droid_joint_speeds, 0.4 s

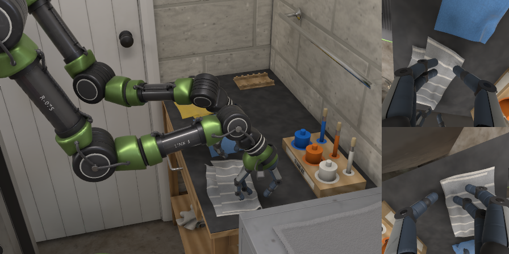R joints 0 15 86 -10 -63 -164, 628 -240 850, -1 0 -100, -97 25 1, 40, tips 0 -23 145, 12 46 146, -12 22 147. L joints -31 23 76 -29 -68 -133, 609 -40 862, 3 -1 -100, 98 21 3, 28, tips 0 23 145, 12 -22 146, -12 -22 147. Torso joints 658. Base. Camera 277 -1118 1649, 17 83 -53, 97 -22 -5

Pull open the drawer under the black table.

[0.00, 0.00, -0.01, 0.00, 0.00, 0.00, 0.68, 0.000, 0.000, 0.000, 0.000, 0.000, 0.000, 0.000, 0.000, 0.000, -0.08, -0.22, 0.33, -0.35, -0.33, 0.69, 0.77, 0.000, 0.000, 0.000, 0.000, 0.000, 0.000, 0.000, 0.000, 0.000, 0.000, 0.000, 0.000, 0.000]
